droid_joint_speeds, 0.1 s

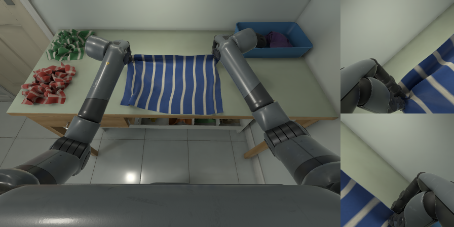R joints 33 25 -21 80 19 -54 20, 740 -215 863, 22 3 -97, 97 13 22, 0, tips 17 35 123, 23 46 123, 6 47 124, -13 48 121. L joints 25 16 -12 88 12 -60 13, 702 201 860, 22 -3 -98, -97 14 -22, 0, tips 16 -40 124, 24 -53 126, 6 -54 125, -13 -48 121. Torso joints 632. Base. Head 0 60. Camera 117 0 1369, 50 0 -87, 0 -100 0

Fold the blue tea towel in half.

[0.19, -0.02, -0.01, -0.37, 0.23, 0.31, -0.21, 1.00, 0.000, 0.000, 0.000, 0.000, 0.000, 0.000, 0.000, 0.000, 0.000, 0.000, 0.000, 0.000, 0.15, 0.02, 0.01, -0.30, 0.18, 0.30, -0.14, 1.00, 0.000, 0.000, 0.000, 0.000, 0.000, 0.000, 0.000, 0.000, 0.000, 0.000, 0.000, 0.000, 0.000, 0.000, 0.000, 0.00, 0.00, 0.00]
